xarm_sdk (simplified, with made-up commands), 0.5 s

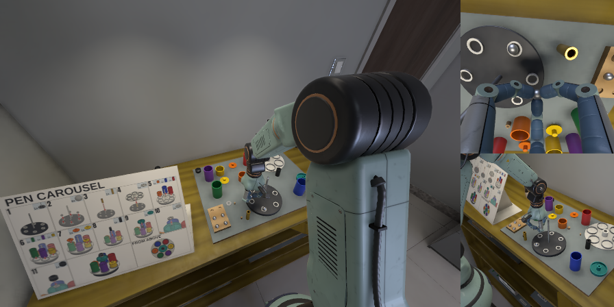R 402 -65 69, 0 1 -100, 46 89 0, 10, tips 0 -13 131, 12 6 131, -11 6 131. Base. Camera 51 177 649, 72 -30 -62, -38 -93 0
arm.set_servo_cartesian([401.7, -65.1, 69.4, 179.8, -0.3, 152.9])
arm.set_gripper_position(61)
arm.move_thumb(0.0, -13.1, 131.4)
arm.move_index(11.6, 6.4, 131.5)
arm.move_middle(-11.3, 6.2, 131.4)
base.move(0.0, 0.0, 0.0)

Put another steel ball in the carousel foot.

arm.set_servo_cartesian([400.4, -74.7, 54.7, 180.2, 0.2, 152.4])
arm.set_gripper_position(0)
arm.move_thumb(0.0, -5.1, 126.4)
arm.move_index(0.3, -0.1, 122.6)
arm.move_middle(0.0, -0.2, 122.5)
base.move(-0.1, 0.1, 0.0)
